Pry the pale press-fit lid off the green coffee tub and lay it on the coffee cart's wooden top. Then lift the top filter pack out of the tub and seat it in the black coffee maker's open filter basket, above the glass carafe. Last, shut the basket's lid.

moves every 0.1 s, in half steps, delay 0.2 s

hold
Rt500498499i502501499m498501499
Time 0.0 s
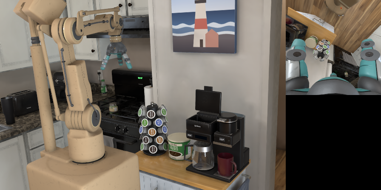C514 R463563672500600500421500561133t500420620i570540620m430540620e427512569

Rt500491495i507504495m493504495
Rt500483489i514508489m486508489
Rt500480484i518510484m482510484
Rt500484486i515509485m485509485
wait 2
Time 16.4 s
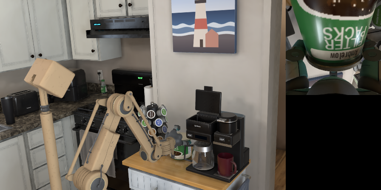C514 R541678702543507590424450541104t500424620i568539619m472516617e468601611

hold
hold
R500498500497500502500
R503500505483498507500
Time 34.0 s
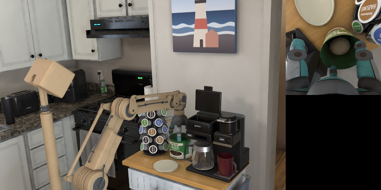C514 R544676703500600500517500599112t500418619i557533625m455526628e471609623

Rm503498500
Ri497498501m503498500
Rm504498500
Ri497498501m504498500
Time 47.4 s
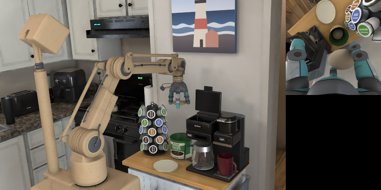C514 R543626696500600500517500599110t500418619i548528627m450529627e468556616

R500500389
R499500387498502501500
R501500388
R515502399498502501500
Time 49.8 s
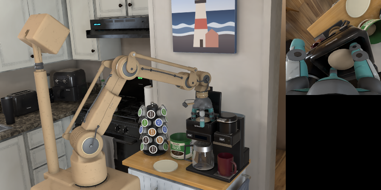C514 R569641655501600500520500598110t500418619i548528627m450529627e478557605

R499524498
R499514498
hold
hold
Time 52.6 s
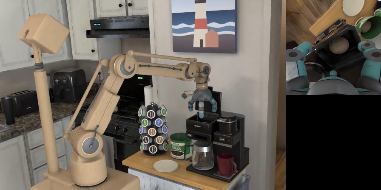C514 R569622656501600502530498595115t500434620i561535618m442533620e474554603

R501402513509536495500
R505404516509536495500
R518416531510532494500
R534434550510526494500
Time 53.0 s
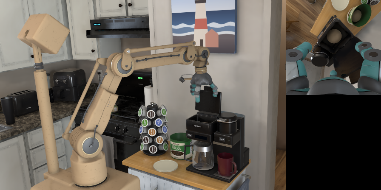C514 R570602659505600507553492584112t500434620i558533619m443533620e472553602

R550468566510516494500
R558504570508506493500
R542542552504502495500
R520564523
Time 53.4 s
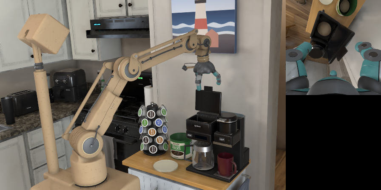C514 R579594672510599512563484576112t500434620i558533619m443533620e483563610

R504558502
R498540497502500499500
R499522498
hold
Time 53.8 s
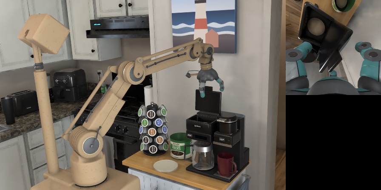C514 R582606674511599513563483576112t500434620i558533619m443533620e483563611

hold
R500498500
R498498497
R485500483
R470500464498500501500
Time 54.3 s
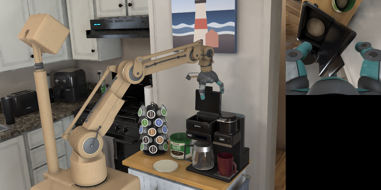C514 R581607674511598513563483576112t500434620i558533619m443533620e483563611

R460500452
R455502447497500502500
R454512446494500506500
R453522444492500507500
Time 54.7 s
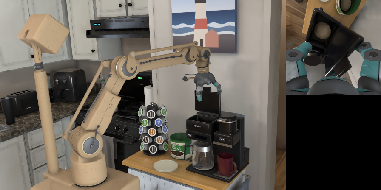C514 R575607667511599513563483576112t500434620i558533619m443533620e477557606

R456532445491500508500
R459540450489500509500
R464550459488500512500m501499499
R471554466490500511500
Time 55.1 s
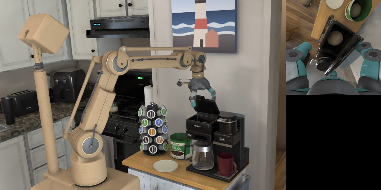C514 R565614654506600506563492577112t500434620i558533619m442533620e467549599

R480554474492500507500m501500500
R485548483495500503500
R491538489
R494528494
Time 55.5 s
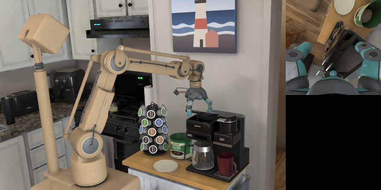C514 R560626648501600501564499577111t500434620i558533619m443533619e466549598

R498522497
R499518498
R499512498
hold
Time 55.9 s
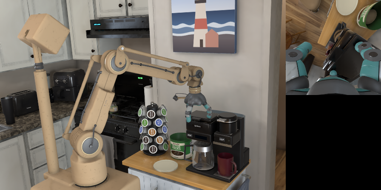C514 R559631648501600501564499577112t500434620i558533619m443533620e467549598

hold
Ri499499501
R500506500
Ri498499501
R500502500t500498500i500500501m499501500
R500484500497500502500t500495500i504502501m495503500
R497462495t500491500i508505500m491505500
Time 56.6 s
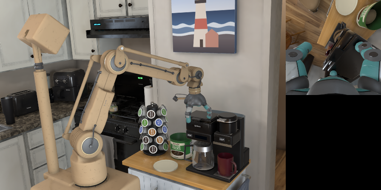C514 R559631647501600501564498577112t500434620i558533619m442533619e466549598

R483444480t500489500i510506500m490506500
R468440461t500488499i510506499m490506499
R453448444t500489497i509505497m491505497
R445460435t500492497i506503497
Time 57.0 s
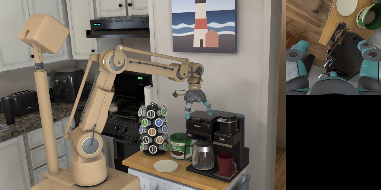C514 R558624646500600500564500577128t500426620i565537620m435538620e464547596

R445468435
R451472441
R463478457
R476486470
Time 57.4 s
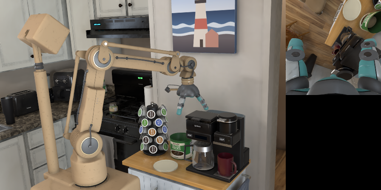C514 R546614632500600500564500577133t500415617i572541619m427542617e447541586

R487494487
R495498496
hold
hold
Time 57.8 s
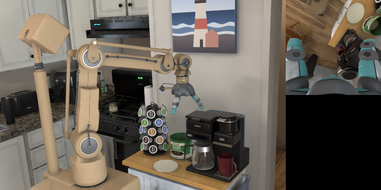C514 R541612626500600500564500577133t500414617i571541619m426543617e443540584

hold
hold
hold
hold
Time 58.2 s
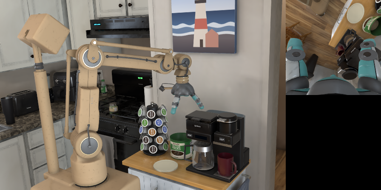C514 R541612626500600500564500577133t500414617i571541619m426543617e443540584

hold
hold
hold
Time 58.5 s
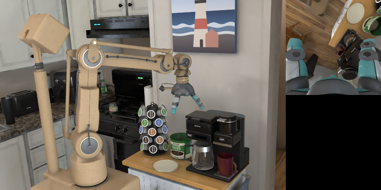C514 R541612626500600500564500577133t500414617i571541619m426543617e443540584

hold
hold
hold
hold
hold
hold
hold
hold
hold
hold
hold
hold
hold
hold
Ri502501498
done
